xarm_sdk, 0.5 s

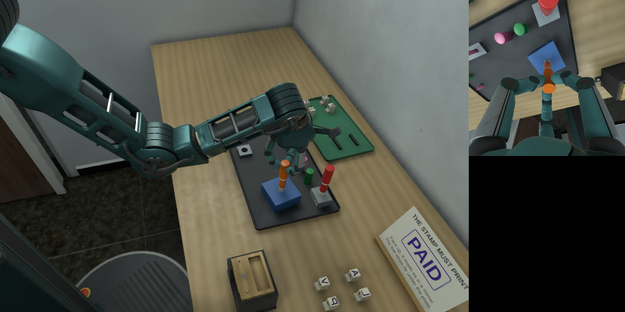R 498 -237 141, -4 1 -100, -98 -19 3, 14, tips 0 -12 150, 15 9 151, -15 9 152. Base. Camera 52 -531 757, 45 49 -75, 73 -69 -1
arm.set_servo_cartesian([498.1, -237.4, 141.2, 178.0, 1.0, -79.2])
arm.set_gripper_position(81)
arm.move_thumb(0.0, -11.8, 150.3)
arm.move_index(14.7, 8.5, 150.6)
arm.move_middle(-15.0, 8.6, 151.7)
base.move(0.0, 0.0, 0.0)

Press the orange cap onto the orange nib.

arm.set_servo_cartesian([498.1, -237.5, 135.1, 178.1, 1.0, -79.2])
arm.set_gripper_position(80)
arm.move_thumb(0.0, -12.8, 150.3)
arm.move_index(15.9, 8.6, 150.6)
arm.move_middle(-16.1, 8.7, 151.8)
base.move(-0.2, 0.0, 0.0)
